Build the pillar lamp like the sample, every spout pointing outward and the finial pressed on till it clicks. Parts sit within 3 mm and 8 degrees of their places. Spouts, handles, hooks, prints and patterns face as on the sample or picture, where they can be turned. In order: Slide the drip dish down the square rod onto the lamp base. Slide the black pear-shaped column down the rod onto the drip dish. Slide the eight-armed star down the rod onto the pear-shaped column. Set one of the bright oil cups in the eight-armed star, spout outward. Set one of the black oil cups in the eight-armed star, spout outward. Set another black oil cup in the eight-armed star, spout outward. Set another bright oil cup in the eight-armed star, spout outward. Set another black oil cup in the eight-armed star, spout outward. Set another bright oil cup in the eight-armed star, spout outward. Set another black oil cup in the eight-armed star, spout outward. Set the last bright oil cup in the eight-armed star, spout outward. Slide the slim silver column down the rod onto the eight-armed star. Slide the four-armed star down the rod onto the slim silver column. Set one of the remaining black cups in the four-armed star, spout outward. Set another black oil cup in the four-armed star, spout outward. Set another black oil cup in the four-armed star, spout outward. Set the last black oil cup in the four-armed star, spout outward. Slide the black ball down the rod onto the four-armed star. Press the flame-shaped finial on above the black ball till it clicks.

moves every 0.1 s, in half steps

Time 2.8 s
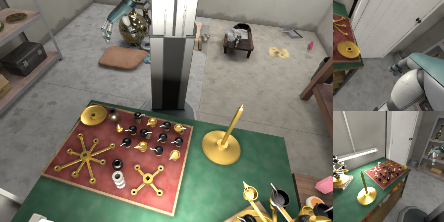C550 R452608445500600499408500460096t515488623i521606624m504606625e439478443

hold
B502500495
B507500483
B515500465
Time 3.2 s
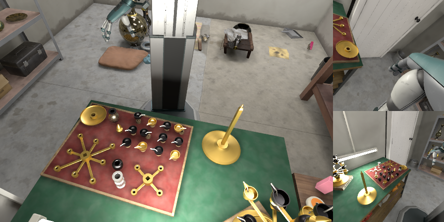C550 R451608446500600499407500463096t515488623i521606624m504606625e438478443

B522499448
R499500497 B527498435
R498500499 B529498429
B530498431
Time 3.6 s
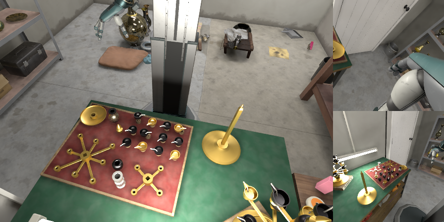C550 R443608446500600500402500480096t515488623i521606624m504606625e430478447

B528498435
B524499443
B518499457
B511500474
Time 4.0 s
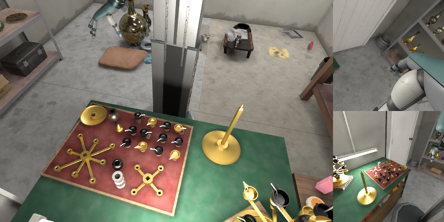C550 R437608448500600500400500495096t515488623i521606624m504606625e424478451

R501500503
R502500501
hold
hold
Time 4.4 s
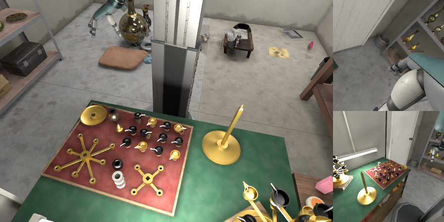C550 R437608448500600499400500496096t515488623i521606624m504606625e423478451

hold
hold
Ri498500500m500487500
Ri496500500m500461491
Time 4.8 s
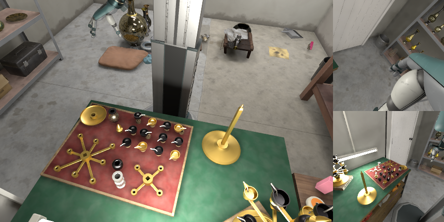C550 R437608448500600499400500496096t515488623i520606624m504599625e423478451

Ri495500500m501443468
Rm502453454
Ri498500500m502476459
Rm501494478
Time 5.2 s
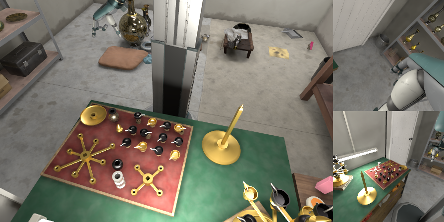C550 R437608448500600499400500496071t515488623i516604624m506544578e423478451

hold
hold
R506502487502494492500t500509501i499491501
R515506473503484484500t500511501i499489501
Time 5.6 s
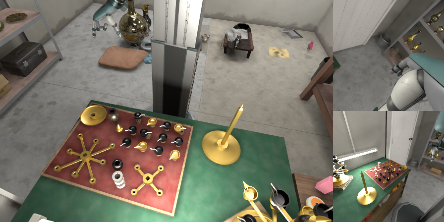C550 R437609447503600500400503493064t515493624i515600625m506544575e423477450

R527510450507472473500t500515501i500487501
R536510432510462463500t500512500i500487500
R545502424513454458500t500513500i500487500
R552492422515450459500t500513500i500488500
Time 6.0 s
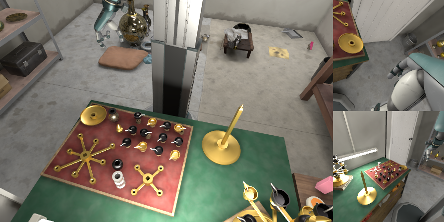C550 R446610435526596512410529467040t515508624i515583625m506544575e429469435

R556482423517448461500t500506500i500496500m500500499
R560472423518446464500t501519498i502483498m500500497
R564460424519442466500t500503500i500496500m500500499
R566452424520440471500t500501500m500500501
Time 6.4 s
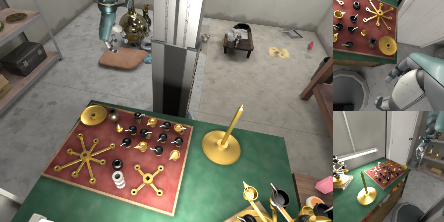C550 R459603421539584537438554443022t516521624i516573625m506544573e443457417

R566444424518440476500i499505501
R570438426517438480500
R572432426515436486500
R574430425511434491500
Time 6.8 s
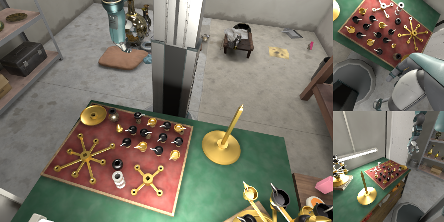C550 R473590407526575562474567430028t515517624i515576626m506544574e465446404

R575430423504432495500
R577432422498432499500
R582434421491434501500
R587438419484436503500
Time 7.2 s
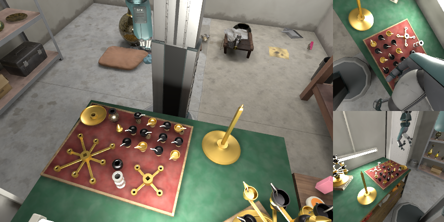C550 R489576391495576565509565424028t515517624i515576626m506544574e489435404

R594440417475438505500
R599444414469440505500
R605444416463446503500
R607446421460450502500
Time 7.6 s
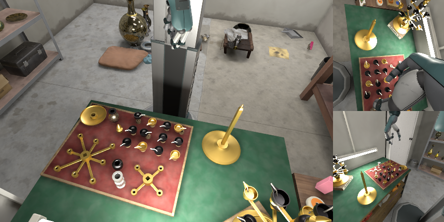C550 R508565373471587539540548422028t515517624i515576626m506544574e505428412

R601452434460458500500
R588458446465466497500
R567468461473478498500
R546480475482486496500
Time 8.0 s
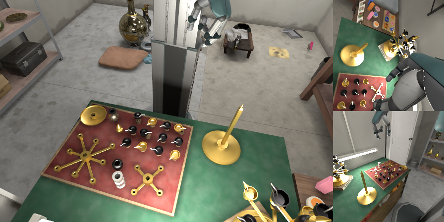C550 R523558362466593513557531424028t515517624i515576626m506544574e512424419

R525490489490494499500
hold
hold
R500500500500500500500
Rt500495500i500506500
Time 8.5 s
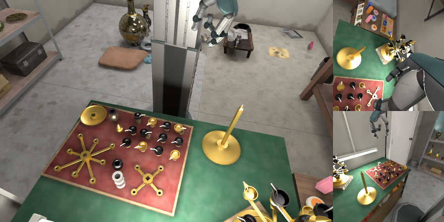C550 R525557361466594509559529424028t515517624i515576626m506544574e513424420

R490504497499506497500t500483500i500518500
R475510492499516496500t500483500
R451526489498530493500t500487500
R430544484495542490500
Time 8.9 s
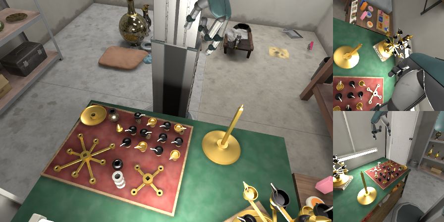C550 R520560359470595512551527418053t515501625i515593626m506544574e511425417

R410562486494554487500
R399572489492560487500i500501500
R392578495490562486500
R391582499490562486500
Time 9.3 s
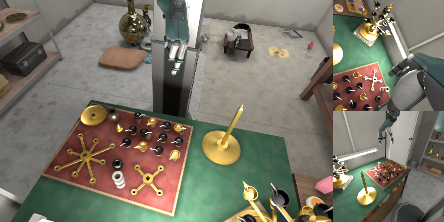C550 R502574357485598517516519403056t515498625i515595626m506544574e503433404

R391584505490560486500
R392584510487560488500
R394584517487558488500
R394586523487558488500
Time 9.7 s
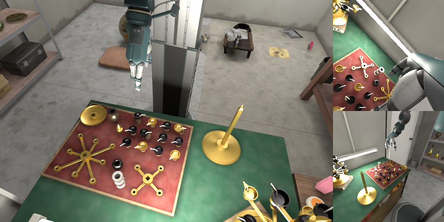C550 R483591358501599512476512404056t515499625i515595626m506544574e488447391

R397588528487558489500
R399590533485556489500
R404590539484556491500
R406590544484554491500
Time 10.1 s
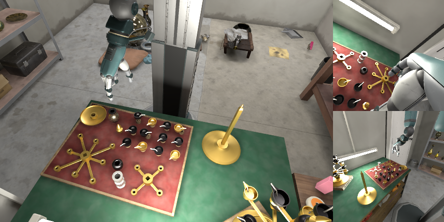C550 R464609364513599500441507419056t515499625i515595626m506544574e469467386

R410590547484554491500
R411592549484552491500
R416592553483552493500
R419594556483550493500
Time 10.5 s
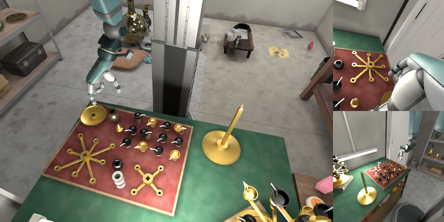C550 R447627372517597483416505445056t515499625i515595626m506544574e453488390

R424594560483550495500
R428594561483548495500
R438588558485544495500
R446576552486536498500
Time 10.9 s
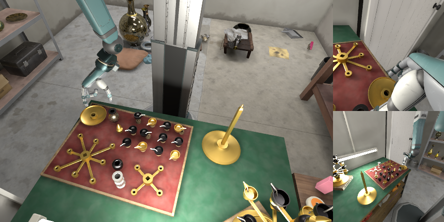C550 R433646382513593467403505475056t515499625i515595626m506544574e441510400

R461554538490526499500
R474536528494518500500
R487518515
hold
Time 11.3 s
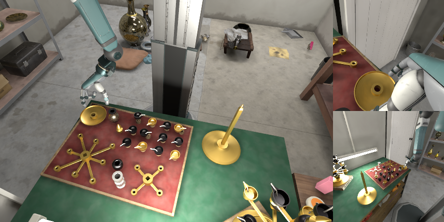C550 R427654388509591460401505488056t515499625i515595626m506544574e438519406

R497500501500500500500
hold
R500500500
R501508496
R501516492500498500500
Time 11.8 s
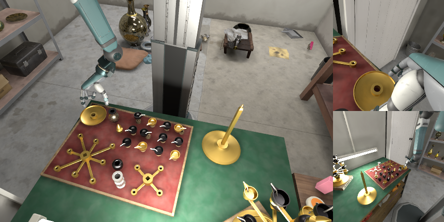C550 R427655387509591460401505488056t515499625i515595626m506544574e438520406

R499530483500496500500
R499540477500494500500
R502544482
R501540490
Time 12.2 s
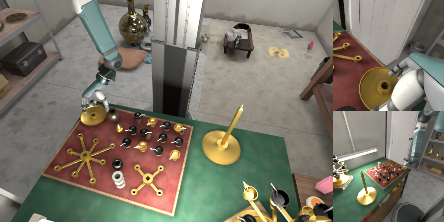C550 R427663384511591461401505485056t515499625i515595626m506544574e441527405

R499532496
R500524500
R500514500
hold
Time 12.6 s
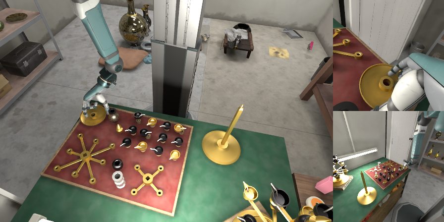C550 R427666383509591460401504485055t515499625i516594626m506544574e443531406

hold
R503508499i498501500
hold
R503510497i497502499
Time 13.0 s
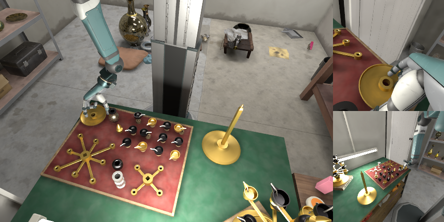C550 R427667384509591460401503485055t515498625i517594626m506544574e443532406

R503512497
Rt500504501i498498500m500500499
Rt500510501i498493501m500500497
Ri499493501
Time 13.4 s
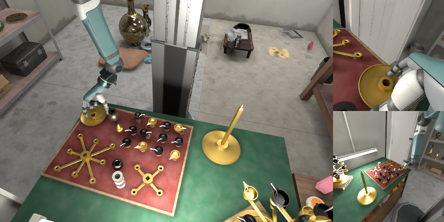C550 R427667384508591459401502485054t515500625i517593626m506544573e443532406

Rt500508500i499494500m500500497
Rm500500497
Rm500500497
R506512495t500505501i498496501m500500497
Rt499504501i497498501m500500497
Rt499503500i497499500
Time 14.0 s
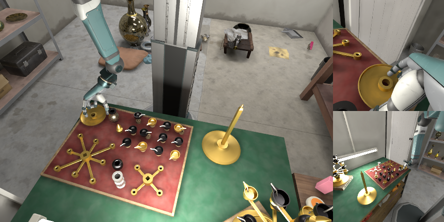C550 R427667384508591459401502485054t516499625i518593626m506544568e443532407

Rt499502500i497500500m501500500
Rt499505500i497497500m500500501
R506512495504500495500t499504500i497498500
R506512495503496499500t499503501i497499500
R505510497501494504500i497500500m500500501
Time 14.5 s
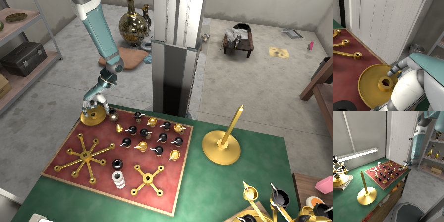C550 R427667384508591460401501484054t516499624i518592626m506544568e443533407

R507508498500494506500t500502501m500500502
R505506497500494506500t500502500
R503504497499496504500t500505500i499496500m500500502
Rt500511501i500490501m500500499
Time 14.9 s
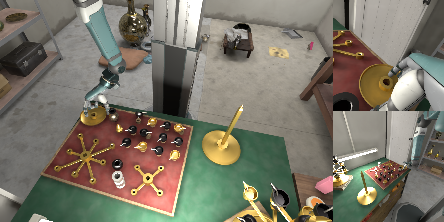C550 R427667384504591459402495480053t515500625i515593626m506544569e444534407

R501506498500500500500t500498499i500503499m500500505
hold
R497506501t502495500i500508499m500500504
Rt502504500i500496500
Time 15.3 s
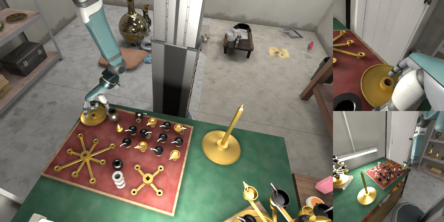C550 R427667383505591460402496480054t513500624i515595625m506544574e444534406

Rt502505500i500495500
Rt501504500
Rt501506500i500496500
Rt501507500i500495500
Ri500495500
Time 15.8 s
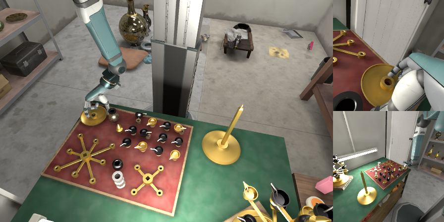C550 R428667383505591460402496480049t515502624i515589625m506544574e444534406

Rt501502500i500495500
Rt500507501
Rt500516501i500488500m500500497
Rt501525499i501480499
Rt500526498i501479498m500500497
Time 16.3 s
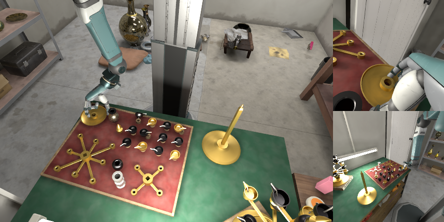C550 R428667383504591459402496480047t515503624i515586625m506544572e444534406

Rt500526498m500500497
Ri501479498m500500497
R496496501m500500497
R496486501i502479498m500500497
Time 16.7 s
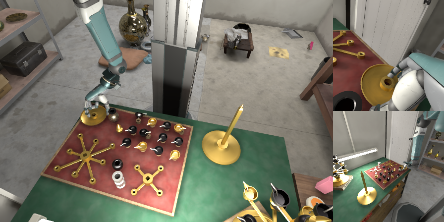C550 R428667383504591459402496480045t515505624i515586625m506544568e444534406

R497470501499500502500
R499456502i502478498m500500497
R499442502499498504500
R500438500m500500497
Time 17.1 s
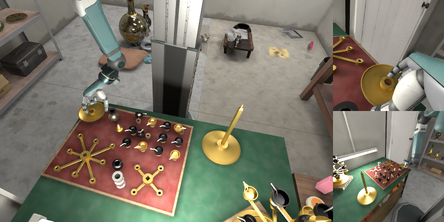C550 R427659384503591459402494480045t514505624i515586625m506544565e442527405

R500448500499498504500
R501466498
R500482500m500501499
hold
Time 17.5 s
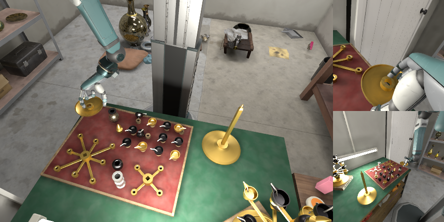C550 R427652383502591459403493479045t514505624i515586625m506544563e440520404

hold
hold
R508490496500498500500
R519478492500494500500
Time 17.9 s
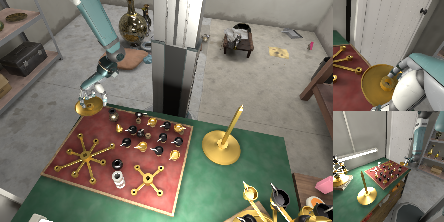C550 R428651383502591459403493478045t514505624i515586625m506545563e440520403

R538462481500490500500
R557452472500484500500
R573446462498480499500
R580446460498476499500
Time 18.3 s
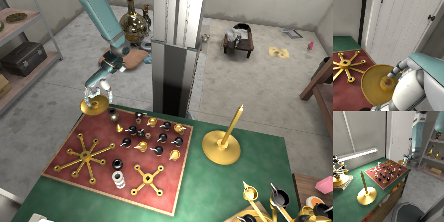C550 R438642378507591459405493469045t514505624i515586625m506545563e445512396

R584448460500476500500
R586450462500474500500
R589452463498474499500
R589452463498474499500t503524499
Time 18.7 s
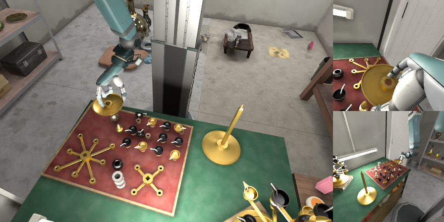C550 R455632371514591461412493453045t514505624i515586625m506545563e456503386

R591452464498472499500
R591454464498472499500
R594454467498472499500
R594456469500472500500
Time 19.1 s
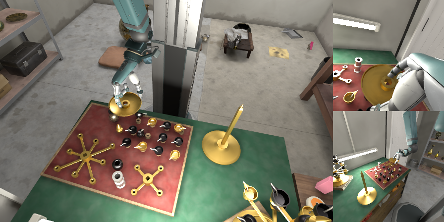C550 R474622364521591464423492437045t515505624i515586625m506545563e471495378

R595456472500472500500
R596458474501472498500
R596458474499472497500
R598458477498470499500
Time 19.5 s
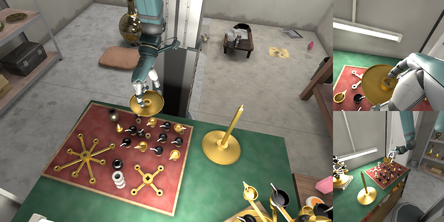C550 R493614359528591469437493422045t515505624i515586625m506545563e488486373

R597460478498470499500t500523498
R599460479498472499500
R600462482501472498500
R601462486501472498500
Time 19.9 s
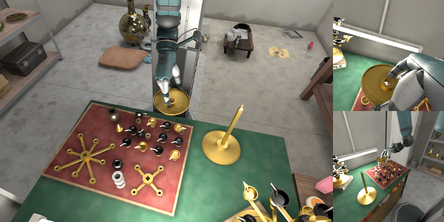C550 R510607356533591474452493413045t515505624i515586625m506545563e505476374

R601464486500472500500
R600464488498474499500
R602466489499474497500
R604468491499474497500
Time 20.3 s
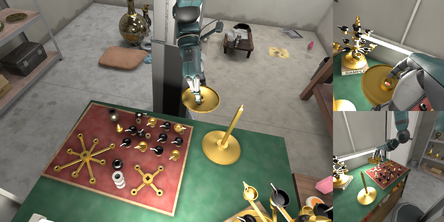C550 R533599353539590482472493404045t514505624i515586625m506545563e520468378

R605474494501474498500
R604482497500474500500
R601494499500476500500
R590506499499480497500
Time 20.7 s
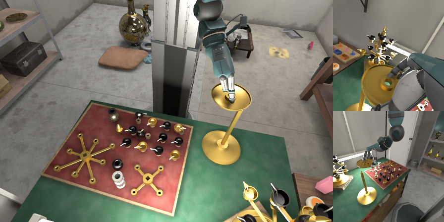C550 R554596352541590489489493401045t514505624i515586625m506545563e533464384

R563516501499486497500
R533522502
R510514501
hold
